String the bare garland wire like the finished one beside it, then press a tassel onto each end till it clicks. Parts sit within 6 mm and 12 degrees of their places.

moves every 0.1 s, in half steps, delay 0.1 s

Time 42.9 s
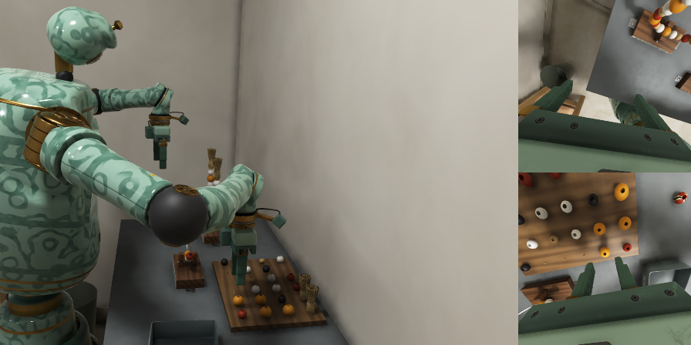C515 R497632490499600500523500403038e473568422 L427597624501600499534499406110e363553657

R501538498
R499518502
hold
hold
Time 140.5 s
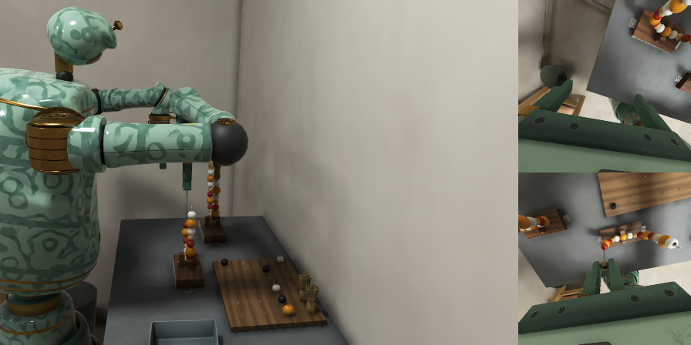C515 R459595548499600500523501403015e488549482 L427597624501600499534499406110e363553657

R500510500
hold
hold
hold
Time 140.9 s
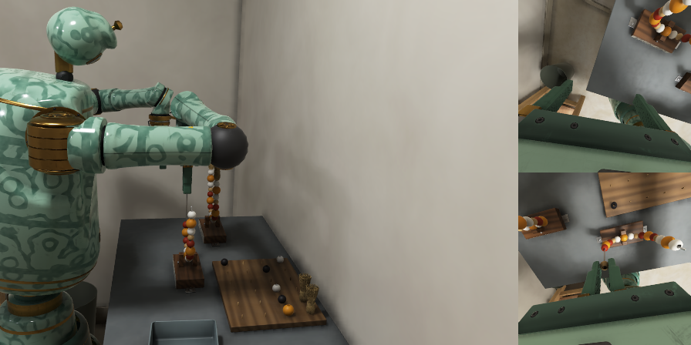C515 R459597548499600500523500403015e488550482 L427597624501600499534499406110e363553657

hold
R498510499
R498522499
R498528499e498532499
R500526500
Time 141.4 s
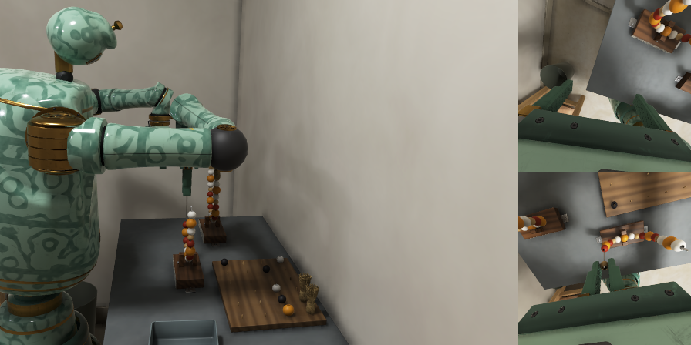C515 R459600548499600500523500403015e487553482 L427597624501600499534499406110e363553657

R500520500
R501514498501500498513
hold
R498500499
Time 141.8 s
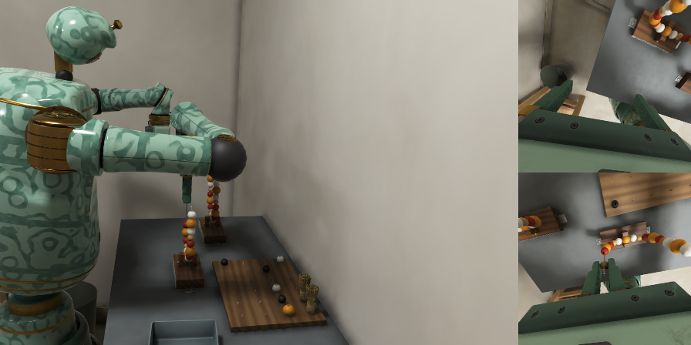C515 R459604548499600500523500403027e487556482 L427597624501600499534499406110e363553657

hold
R498496499500500500505
R500482500
R500464500
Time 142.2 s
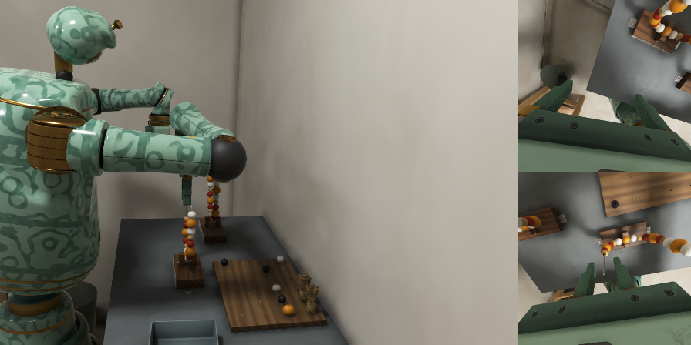C515 R459603548499600500523500403033e487555482 L427597624501600499534499406110e363553657

R503450499
R511448498501500496500
R540468500502500494500e502484490
R568494500500500494500e504512484
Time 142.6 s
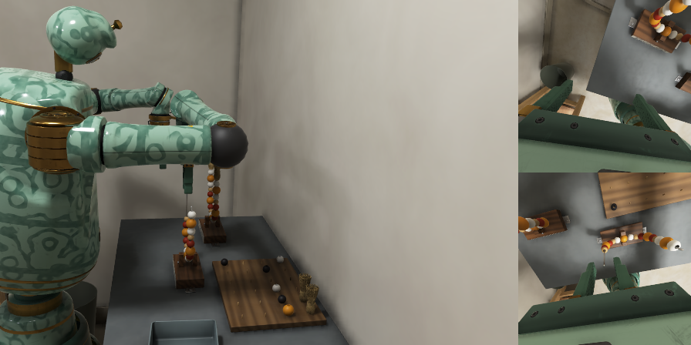C515 R461593548501600501523501403033e488548481 L427597624501600499534499406110e363553657

R590520500500500494500e503532480
R602534502501500492500e502544477
R604544501504500491500e500554483
R603550500504500491500e497560486
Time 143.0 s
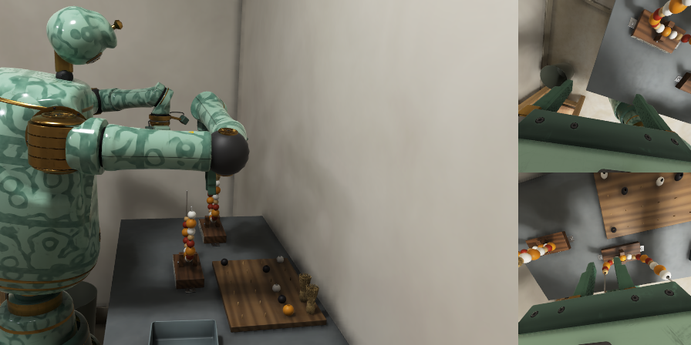C515 R481598549506600502523500403033e488556477 L427597624501600499534499406110e363553657

R600556501502500490500
R597558503502500490500
R596562502502500490500
R594568501504500491500
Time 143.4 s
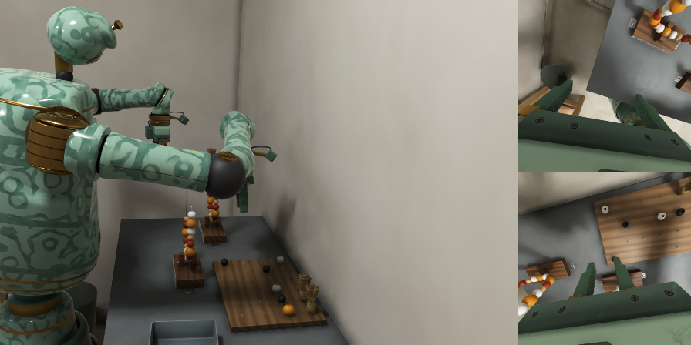C515 R502610549511599503523500403033e486567477 L427597624501600499534499406110e363553657

R587574501504500491500
R578576502504500491500
R566576501
R549572501502500494500
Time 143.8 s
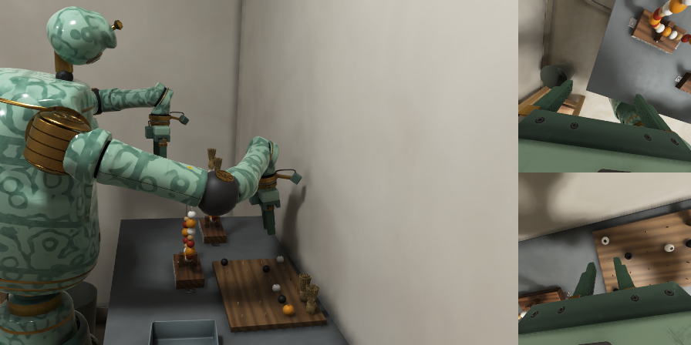C515 R519626549516599504523500403033e483576481 L427597624501600499534499406110e363553657

R527556502
R512538502
R504518501
hold
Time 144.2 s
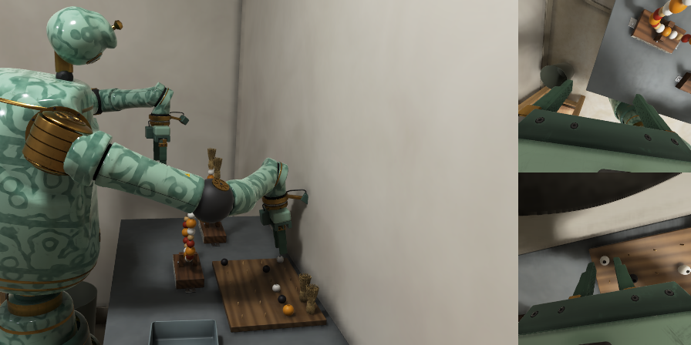C515 R525637549517598505523501403033e481580483 L427597624501600499534499406110e363553657

hold
hold
hold
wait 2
R500512500
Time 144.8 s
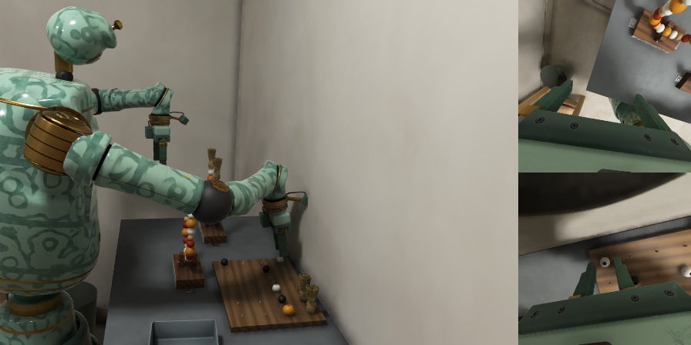C515 R525637550518598505523501403033e481580483 L427597624501600499534499406110e363553657

R500526500
R500530500
R498526499
R498516499
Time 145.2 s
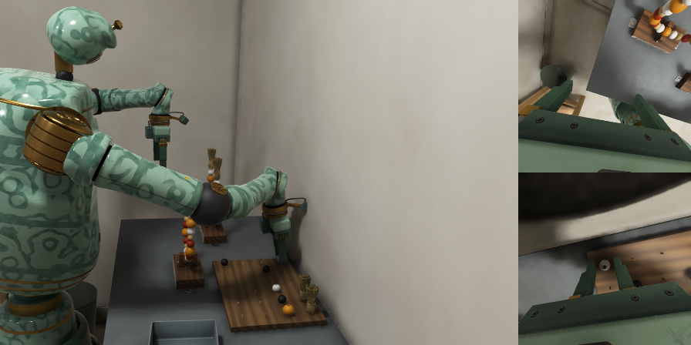C515 R525643550518598505523501403033e480582484 L427597624501600499534499406110e363553657

R500508500
hold
hold
hold
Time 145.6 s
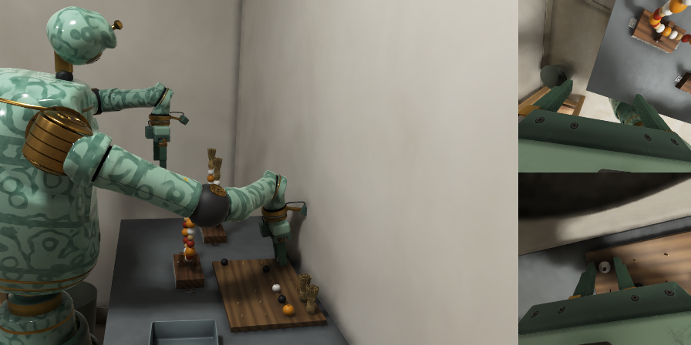C515 R525644550518598505523501403033e479583484 L427597624501600499534499406110e363553657

R498498499500500500467
hold
hold
hold
R501490498
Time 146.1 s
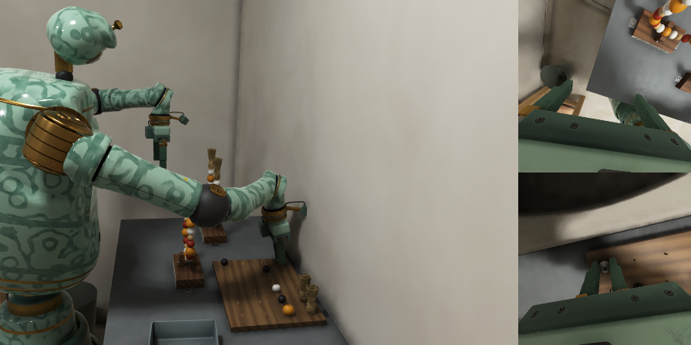C515 R525644550518598505523501403019e479583484 L427597624501600499534499406110e363553657

R500476500
R489452500
R475430499
R458416497
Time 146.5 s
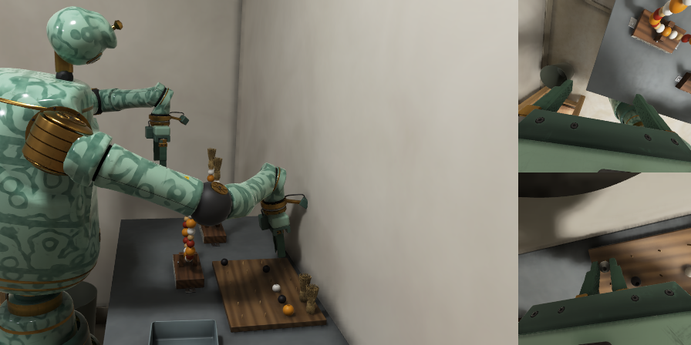C515 R523635550518598505523501403019e481580482 L427597624501600499534499406110e363553657

R443414498
R430418499
R423420499
R420424497
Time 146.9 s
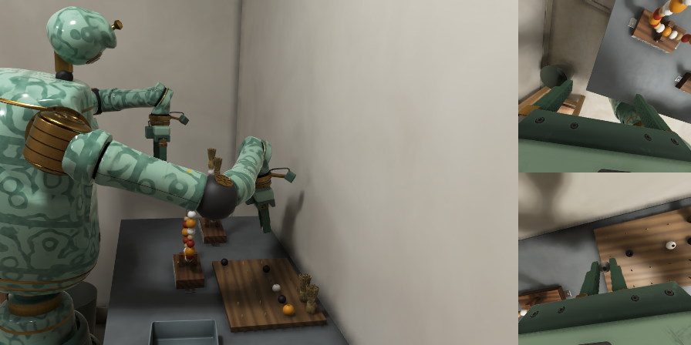C515 R509617549519598505523501403019e485573476 L427597624501600499534499406110e363553657

R417430499
R415434498
R411434498
R409438498
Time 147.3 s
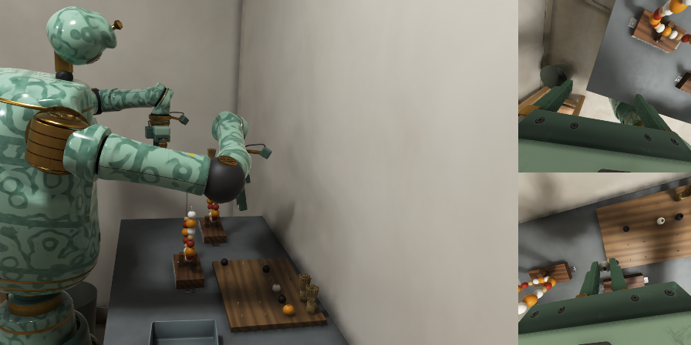C515 R492603549518598505523501403019e488562475 L427597624501600499534499406110e363553657

R406442499
R404446498e500436522
R403452497e496438528
R409466498e493446529
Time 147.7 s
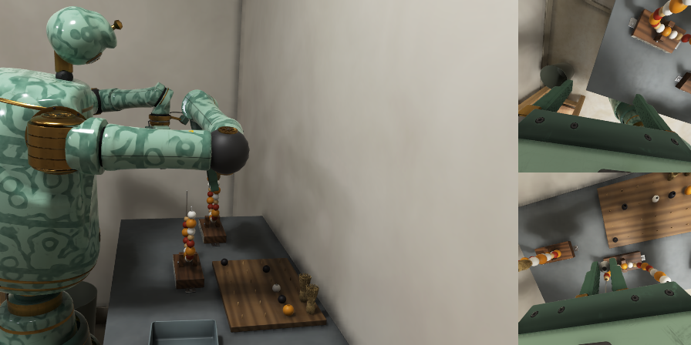C515 R472591549518598505523501403019e488548479 L427597624501600499534499406110e363553657

R422484498e493464529
R442504500
R468518499
R487518499
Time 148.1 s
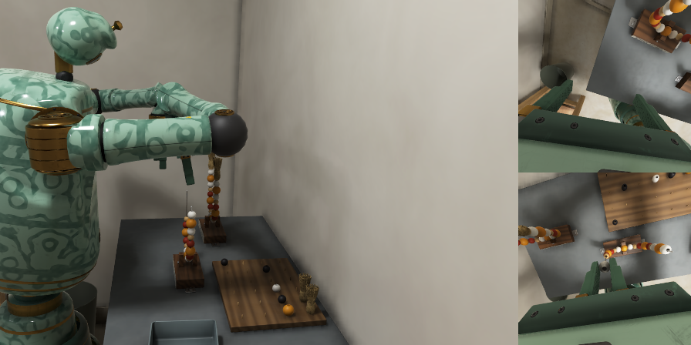C515 R460591549518598505523500403019e487544484 L427597624501600499534499406110e363553657

hold
hold
hold
R498502499
R498506499
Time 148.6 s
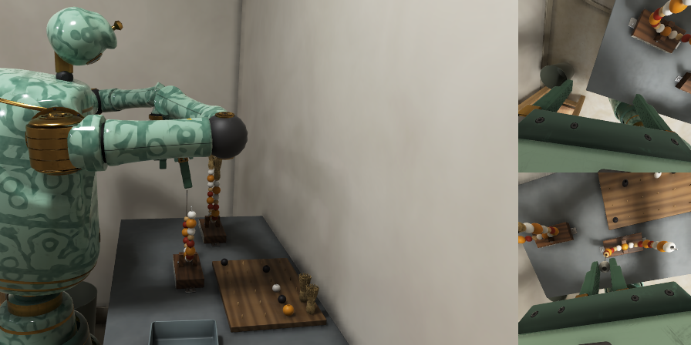C515 R460593548518598505523501403019e487545484 L427597624501600499534499406110e363553657

R500510500
R500512500
R500512500
R498510499
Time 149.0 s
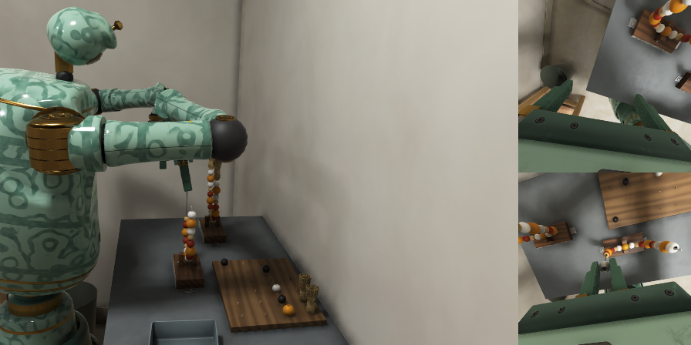C515 R460595549518598505523500403019e487547484 L427597624501600499534499406110e363553657

R499506497
hold
R500500500
hold
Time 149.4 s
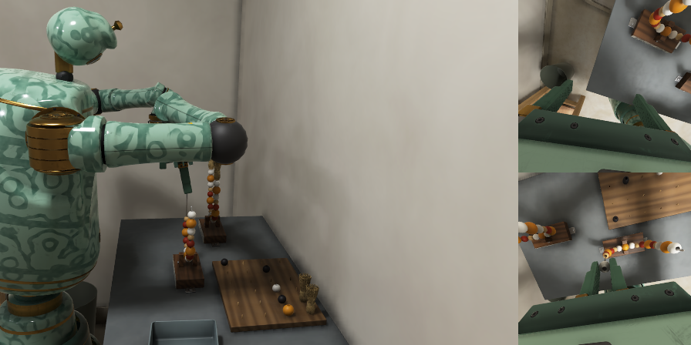C515 R460596548518598505523501403019e487548484 L427597624501600499534499406110e363553657

hold
R498510499
R498520499
R500518500e499522502
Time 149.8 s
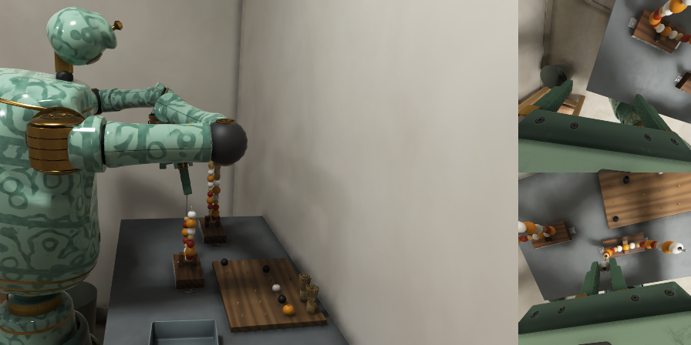C515 R460598549518598505523500403019e487549484 L427597624501600499534499406110e363553657

R501510498498500499513
hold
R498500499500500500500
hold
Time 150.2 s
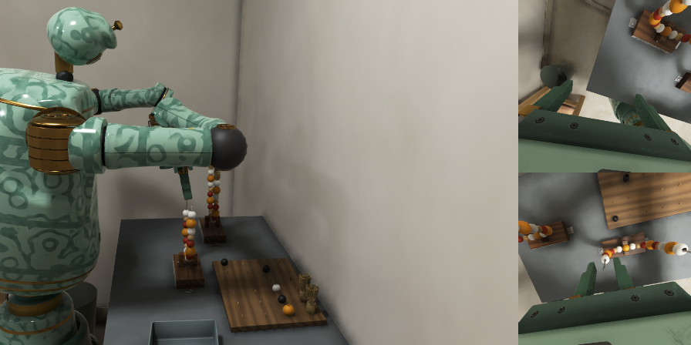C515 R460600548518598504523500403032e487551484 L427597624501600499534499406110e363553657

R500496500500500500506
R500482500
R501466498
R506456489
